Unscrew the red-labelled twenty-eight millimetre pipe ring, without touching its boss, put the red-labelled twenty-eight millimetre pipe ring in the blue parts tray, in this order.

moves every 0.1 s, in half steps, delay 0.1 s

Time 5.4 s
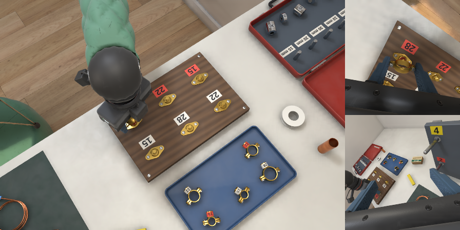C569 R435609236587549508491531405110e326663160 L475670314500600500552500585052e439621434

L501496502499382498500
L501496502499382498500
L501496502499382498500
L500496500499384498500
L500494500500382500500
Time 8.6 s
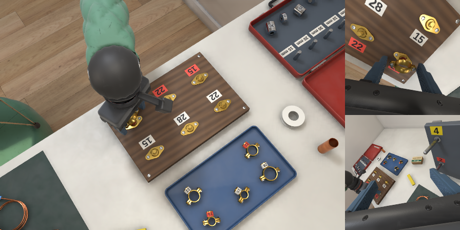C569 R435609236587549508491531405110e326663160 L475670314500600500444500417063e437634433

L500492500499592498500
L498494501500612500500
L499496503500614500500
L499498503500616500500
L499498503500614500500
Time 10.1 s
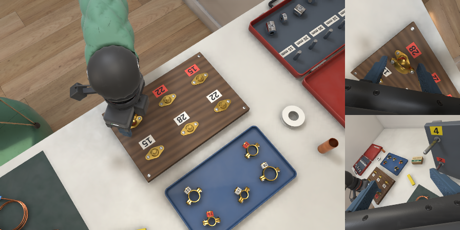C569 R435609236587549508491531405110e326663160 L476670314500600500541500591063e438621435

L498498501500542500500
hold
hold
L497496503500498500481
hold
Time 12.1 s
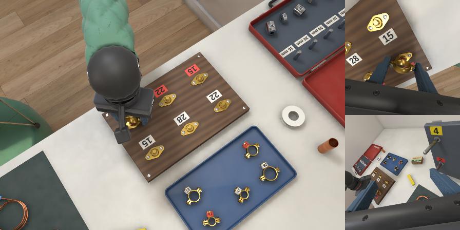C569 R435609236587549508491531405110e326663160 L475670314500600500400500496052e438629434

L498496501500384500500
L500496500500388500500
L501496502499402498500
L501496502499426498511
L501496502499458498500
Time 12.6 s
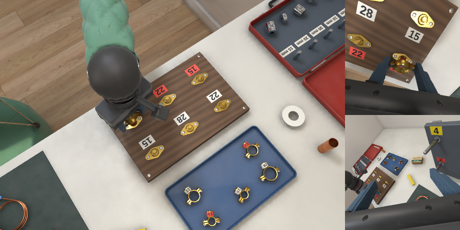C569 R435609236587549508491531405110e326663160 L475670314500600500441500419052e437633433

hold
hold
L496498502
R497496503
hold
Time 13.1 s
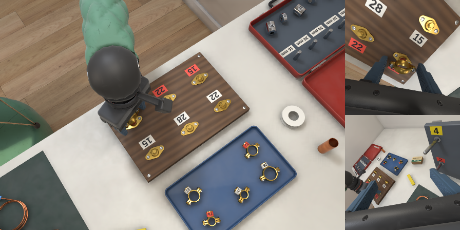C569 R435609236587549508491531405110e326663160 L476670314500600500446500416063e437633433

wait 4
L497494503
hold
L497494503
hold
hold
L498498501500546500500
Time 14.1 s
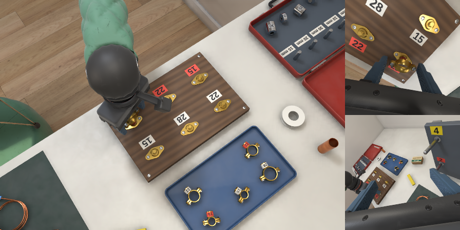C569 R435609236587549508491531405110e326663160 L475669314501600500446500416063e437633433

L498498501500592500500e503494492
L499496503500616500500
L499496503500614500500
L499494503500616500500
L496498502500616500500
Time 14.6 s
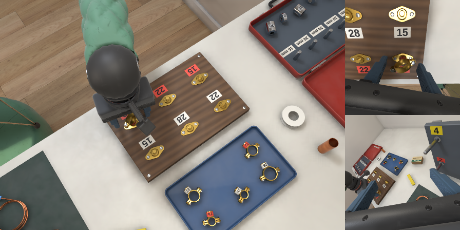C569 R435609236587549508491531405110e326663160 L475669314500600500404500473063e438630434

L496498502500614500500
L498496501500614500500
L499496503500616500500
L499498503500614500500
L498496501500616500500
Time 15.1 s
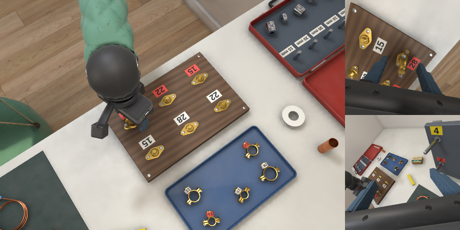C569 R435609236587549508491531405110e326663160 L475669314500600500428500569063e438625434

L498496501500616500500
L498496501500616500500
L498498501500614500500
L498496501500598500500
L497496503500578500500
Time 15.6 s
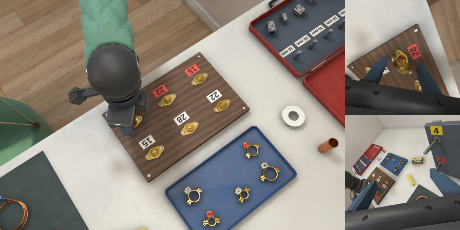C569 R435609236587549508491531405110e326663160 L475669314500600500523500597063e438621435

L497496503500544500500
hold
hold
L498496501500498500481
hold
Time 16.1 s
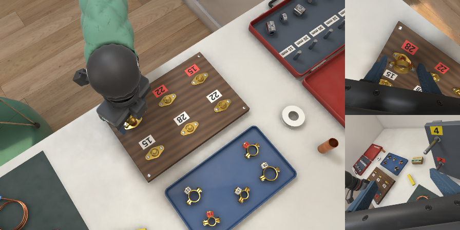C569 R435609236587549508491531405110e326663160 L475669314500600500557500582063e439620435

L499498503500500500500
L499498503
hold
hold
L499498503500492500500
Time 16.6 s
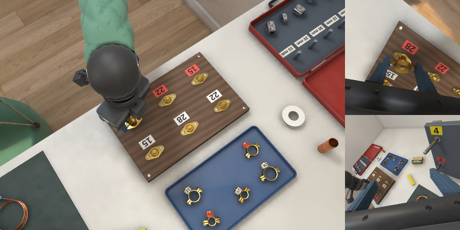C569 R435609236587549508491531405110e326663160 L475669314500600500557500582052e439620435

L499498503500454500500
L499498503500412500500
L499498503500386500500
L499498503500382500500
L499498503500382500500e500524489
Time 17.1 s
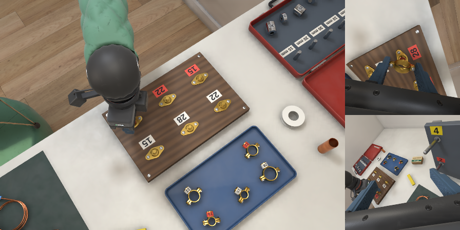C569 R435609236587549508491531405110e326663160 L475669314500600500499500600052e438622435

L499498503500382500500
L500498504500384500500
L500498504500384500500
L498498505500384500500
L498498505500384500500
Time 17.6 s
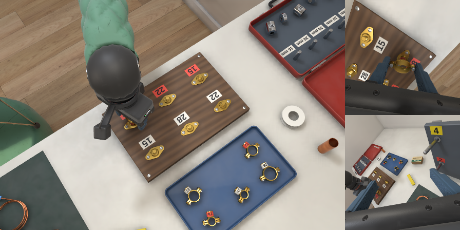C569 R435610236587549508491531405110e326663160 L475669313500600500408500539052e438626434

L498498505500384500500
L498498505500382500500
L498498505500382500500
L498498505500386500500
L498498505501402502500e498528486
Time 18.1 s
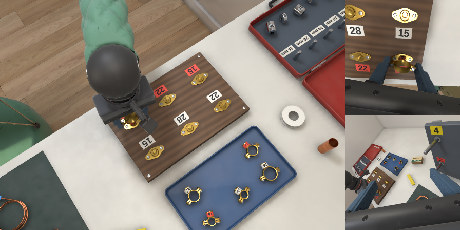C569 R435609236587549508491531405110e326663160 L476669313500600499414500449052e438630434

L497498503501420502511
L497498503500454500500
L497498503500482500500
hold
hold
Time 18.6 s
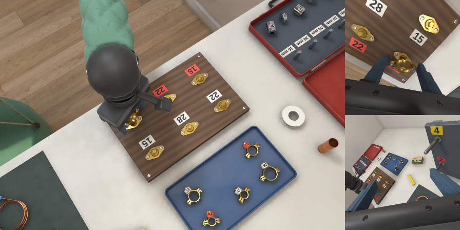C569 R435609236587549508491531405110e326663160 L475669314500600500446500416063e437633433

L498496501
hold
hold
L497498503
hold
hold
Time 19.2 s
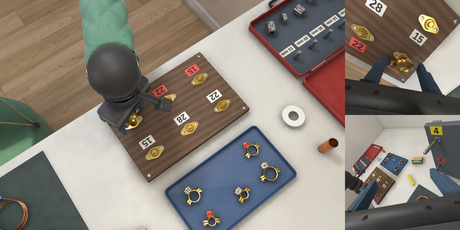C569 R435609236587549508491531405110e325663160 L475669314500600500446500416063e437633433

L498496501500546500500
L498496501500592500500
L499496503500614500500
L499498503500616500500
L499496503500618500500
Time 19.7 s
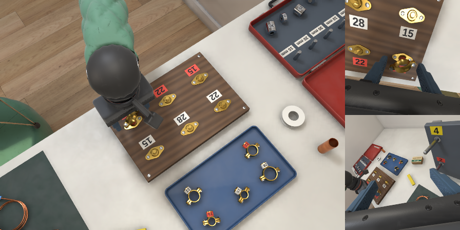C569 R435609236587549508491531405110e326663160 L475669314500600500407500463063e438629434

L498496501500616500500
L498496501500614500500
L498496501498614501500
L497498503498616501500
L497498503500616500500
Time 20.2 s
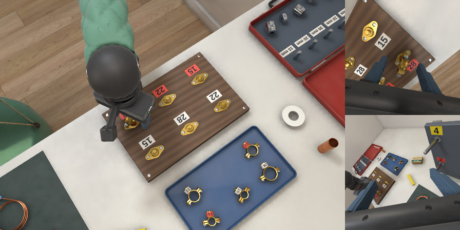C569 R435609236587549508491531405110e326663160 L475669314500600500421500562063e438625434

L498496501500616500500
L498496501500616500500
L498496501500614500500
L499496503500612500500
L498496501500598500500
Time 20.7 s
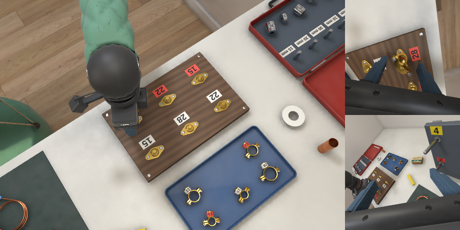C569 R435609236587549508491531405110e326663160 L475669314500600500503500600063e438622435

L496498502500574500500
L496498502500542500500
L499496503
hold
L498496501500500500481
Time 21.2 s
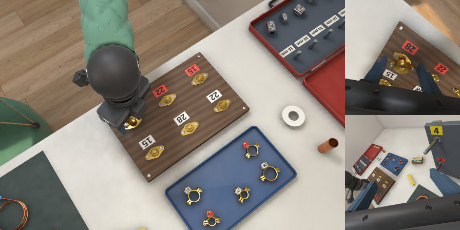C569 R435609236587549508491531405110e326663160 L475669314500600500556500583063e439620435

hold
hold
hold
hold
hold
L499498503499492498500
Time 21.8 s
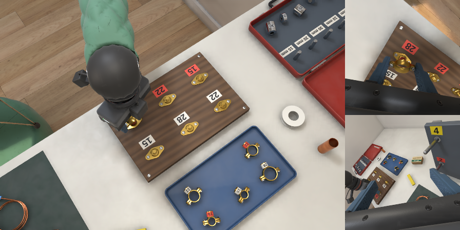C569 R435609236587549508491531405110e326663160 L475669314500600500556500583052e439620434

L499498503499452498500
L499498503500412500500
L499498503500390500500
L499498503500386500500
L499498503500384500500
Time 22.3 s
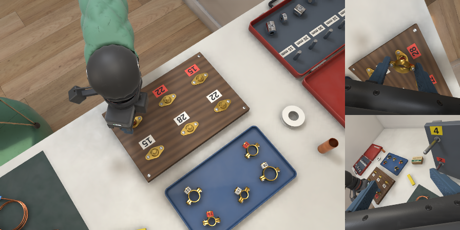C569 R435609236587549508491531405110e326663160 L475669314500600500497500600052e438622434

L499498503499382498500
L499498503499386498500
L497498503500384500500e500524489
L497498503500384500500
L497498503500384500500
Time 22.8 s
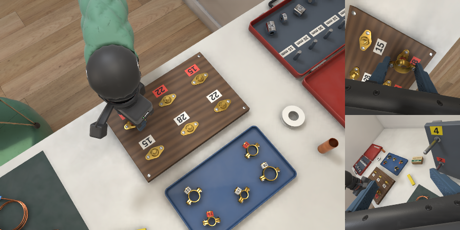C569 R435609236587549508491531405110e326663160 L475669314500600500417500556052e438625434

L497498503500384500500
L498498505500384500500
L498498505500384500500
L497498503500388500500
L497498503500404500500e498528486
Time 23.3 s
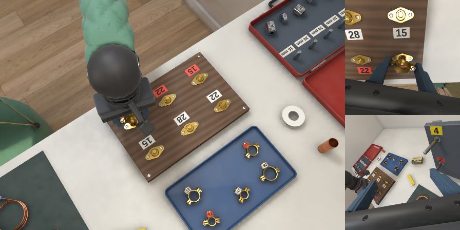C569 R435609236587549508491531405110e326663160 L475669314500600500410500456052e438629433

L497498503500424500511
L497498503500458500500
L497498503500484500500
hold
hold
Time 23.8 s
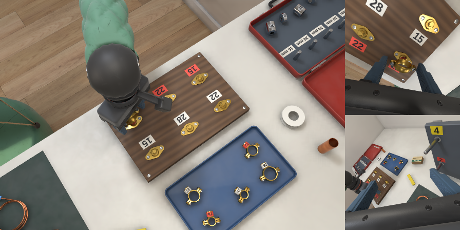C569 R435609236587549508491531405110e326663160 L475669314500600500447500415063e437633433

L498496501
hold
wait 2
L499498503500546500500
L499498503500592500500
L499496503500612500500
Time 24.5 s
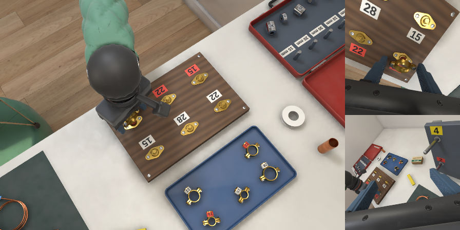C569 R435609236587549508491531405110e326663160 L475669314500600500422500437063e437631433

L496496502499614498500
L498496501499616498500
L499498503500616500500
L499496503500616500500
L498496501500614500500
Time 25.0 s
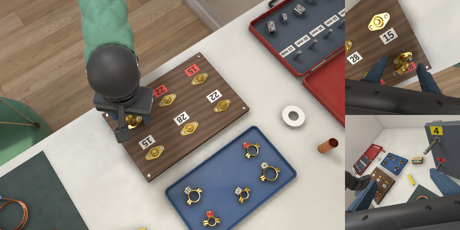C569 R435609236587549508491531405110e326663160 L475669314500600500406500535063e438626434

L496496502500614500500
L498498501500616500500
L499496503500616500500
L499496503500616500500
L496496502500616500500
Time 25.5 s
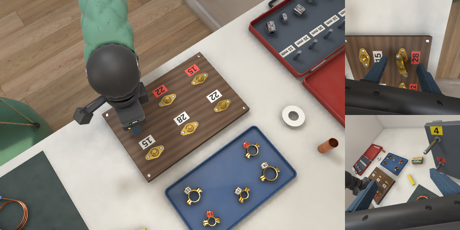C569 R435609236587549508491531405110e326663160 L475669314500600500483500599063e438622435

L496498502500614500500
L498496501500606500500
L499496503500588500500
L498496501500554500500
hold
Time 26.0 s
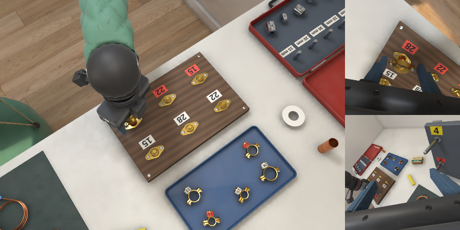C569 R435609236587549508491531405110e325663160 L475669314500600500561500579063e439620435

hold
L499498503500500500481
hold
hold
hold
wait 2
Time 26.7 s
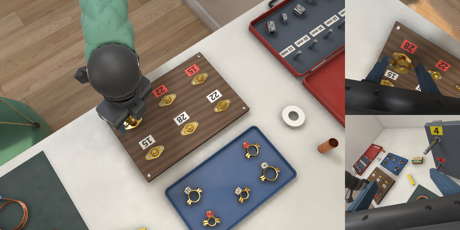C569 R435609236587549508491531405110e325663160 L475669314500600500562500578052e439620435

L499496503500492500500
L499496503500452500500
L499496503500410500500
L499496503500390500500
L499496503500384500500
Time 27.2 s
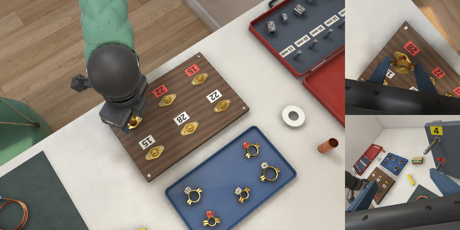C569 R435609236587549508491531405110e326663160 L475669314500600500524500597052e438621435

L499496503500384500500e500524489
L499496503500382500500
L499496503500384500500
L497496503500386500500
L498496505500382500500
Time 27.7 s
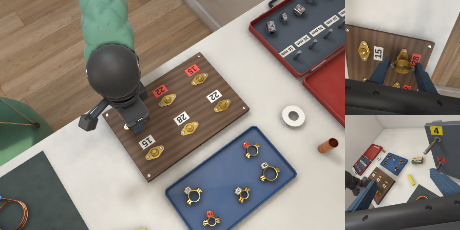C569 R435609236587549508491531405110e325663160 L475669314500600500437500577052e438625434

L498496505500382500500
L498496505500384500500
L497496503500386500500
L497496503500386500500
L497496503500384500500
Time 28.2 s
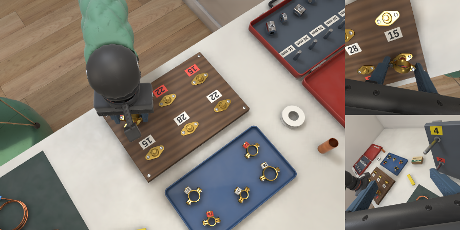C569 R435609236587549508491531405110e325663160 L475669313500600500401500484052e438628434

L497496503500394500500
L497496503500408500511
L497496503500446500500
hold
hold
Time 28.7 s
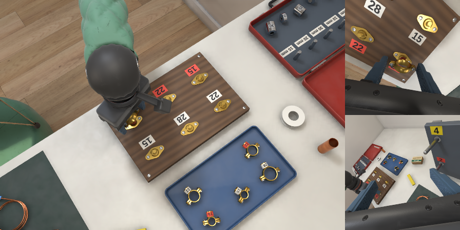C569 R435609236587549508491531405110e325663160 L475669314500600500445500416063e437632433

L499498503
hold
hold
hold
L498496501500546500500
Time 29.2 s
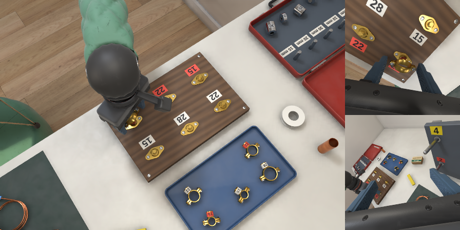C569 R435609236587549508491531405110e325663160 L475669314500600500446500416063e437632433

L498496501500592500500
L499496503500612500500
L497496503500614500500
L496498502500616500500
L498498501500616500500
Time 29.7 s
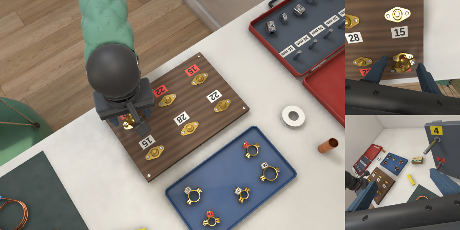C569 R435609236587549508491531405110e325663160 L475669314500600500400500493063e438627434

L499496503500616500500
L499496503500614500500
L498498501500618500500
L498496501500618500500
L498496501500616500500e502500490
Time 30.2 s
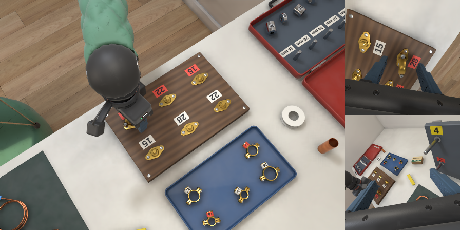C569 R435609236587549508491531405110e325663160 L475669314500600500445500583063e438623434

L496496502500614500500
L496498502500616500500
L499496503500612500500
L499498503500602500500
L499496503500586500500
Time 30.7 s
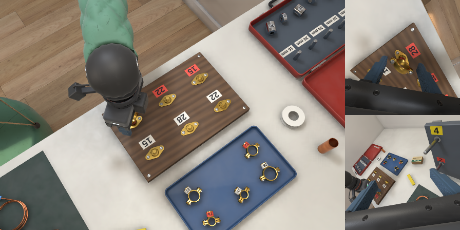C569 R435609236587549508491531405110e325663160 L475669314500600500541500591063e438621435

L498496501500550500500
hold
hold
L499496503500500500481
hold
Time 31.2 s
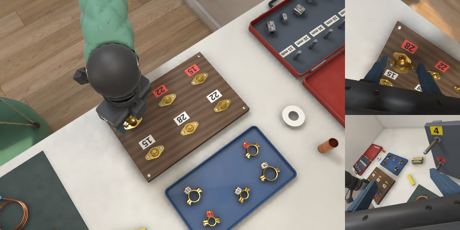C569 R435609236587549508491531405110e325663160 L475669314500600500560500580063e439620435

hold
hold
L499498503500492500500
L499498503500452500500
L499496503500410500500
L499496503500388500500
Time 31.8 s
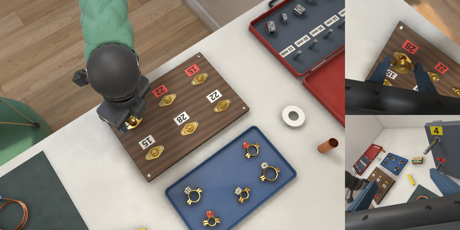C569 R435609236587549508491531405110e325663160 L475669314500600500549500587052e439620435

L499496503500382500500
L499496503500386500500
L499496503500384500500
L497496503500384500500
L497496503500384500500
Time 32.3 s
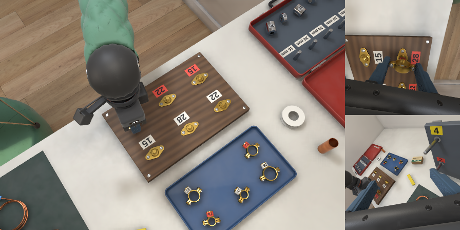C569 R435609236587549508491531405110e325663160 L475669314500600500451500587052e438623434

L498496505500384500500
L498496505500382500500
L498496505500382500500
L497496503500382500500
L497496503500384500500
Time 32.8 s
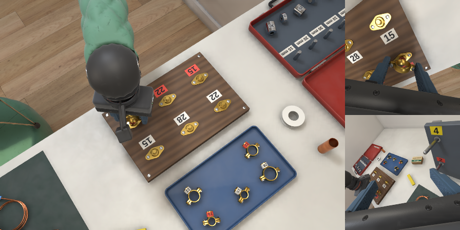C569 R435609236587549508491531405110e325663160 L475669313500600500400500502052e438627434

L497496503500386500500
L497496503500396500500e499526487
L497496503500412500511
L497496503500448500500
hold
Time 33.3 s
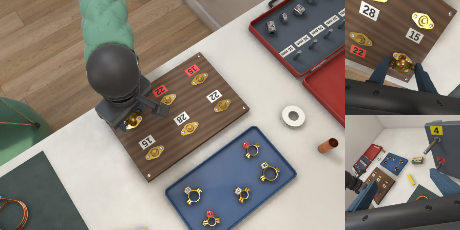C569 R435609236587549508491531405110e326663160 L475668314500600500444500417063e437632433

hold
L499498503
hold
hold
hold
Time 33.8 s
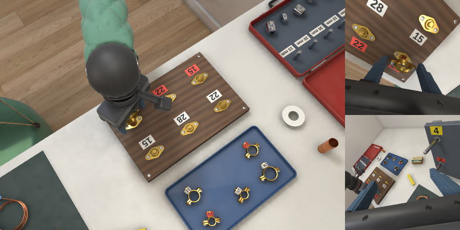C569 R435609236587549508491531405110e325663160 L475669314500600500446500416063e437632433

L498498501500546500500
L498498501500592500500
L499496503500616500500
L497496503500618500500
L496496502500614500500
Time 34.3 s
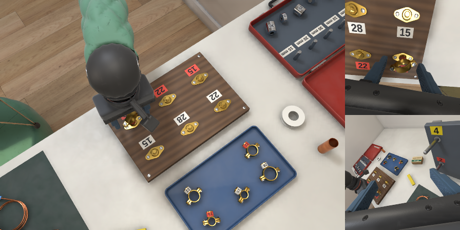C569 R435609236587549508491531405110e325663160 L475669314500600500407500464063e438629434

L498496501500612500500
L499496503500616500500
L499498503500618500500
L498498501500616500500
L498496501500616500500
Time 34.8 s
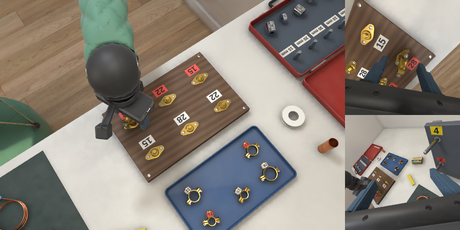C569 R435609236587549508491531405110e326663160 L475669314500600500422500563063e438625434

L498496501500614500500
L496496502500614500500
L496498502500614500500
L499496503500614500500
L499496503500606500500
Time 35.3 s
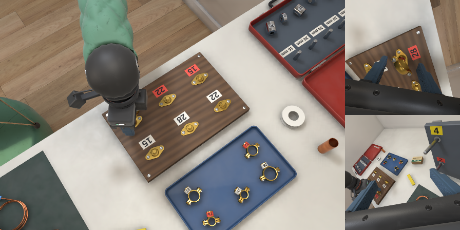C569 R435609236587549508491531405110e326663160 L475669314500600500514500599063e438621435

L499496503500590500500
L498498501500554500500
hold
hold
L497496503500500500481
